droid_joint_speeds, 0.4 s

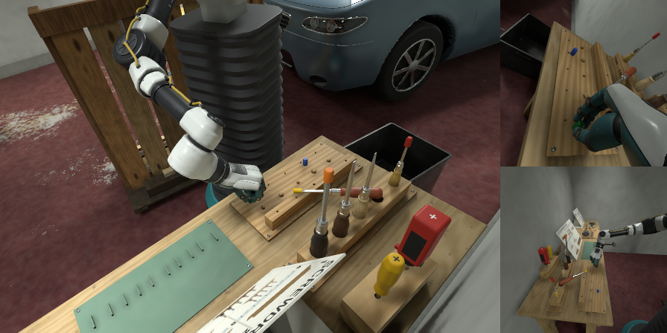R joints -1 58 70 100 -64 -78, 355 -521 28, 5 5 -100, 67 74 7, 4, tips 16 35 124, 24 55 126, 6 53 125, -10 41 63, -21 40 57. Torso joints 431. Base. Camera 654 -923 598, -43 60 -68, 85 51 -9

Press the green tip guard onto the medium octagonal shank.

[0.20, 0.12, 0.29, -0.15, -0.07, 0.55, 1.00, 0.000, 0.004, -0.001, -0.003, -0.004, 0.000, -0.002, -0.006, -0.001, 0.000, 0.000, -0.010, 0.000, 0.000, -0.007, 0.000, 0.000, 0.000, 0.000]
